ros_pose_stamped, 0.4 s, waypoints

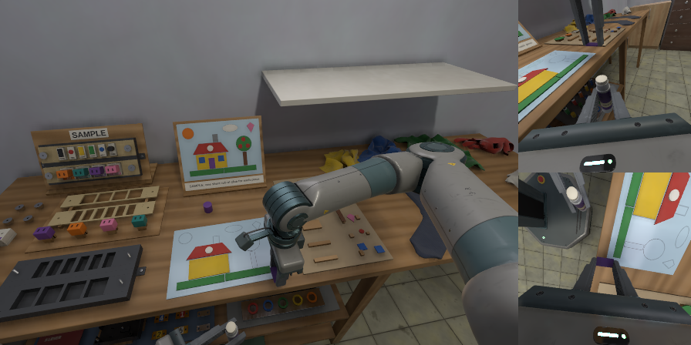R 405 -123 847, 4 0 -100, 100 3 4, 39. L 321 1 775, 42 -80 -42, -88 -47 0, 27. Base. Head -12 39. Camera 139 -17 1405, 76 -16 -63, -21 -98 0
right_pose: {position: {x: 0.4050, y: -0.1230, z: 0.8468}, orientation: {x: 0.695, y: 0.719, z: 0.012, w: 0.014}}
right_gripper: {position: 0.0390}
left_pose: {position: {x: 0.3206, y: 0.0014, z: 0.7751}, orientation: {x: 0.723, y: -0.435, z: 0.460, w: 0.278}}
left_gripper: {position: 0.0266}
base: {forward: 0.0000, left: 0.0000, turn_left: 0.000}
head: {pan: -0.208, tilt: 0.680}

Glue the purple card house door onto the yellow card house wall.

right_pose: {position: {x: 0.3037, y: 0.0077, z: 0.8359}, orientation: {x: 0.705, y: 0.709, z: 0.019, w: 0.018}}
right_gripper: {position: 0.0313}
left_pose: {position: {x: 0.3204, y: 0.0024, z: 0.7753}, orientation: {x: 0.723, y: -0.435, z: 0.460, w: 0.277}}
left_gripper: {position: 0.0003}
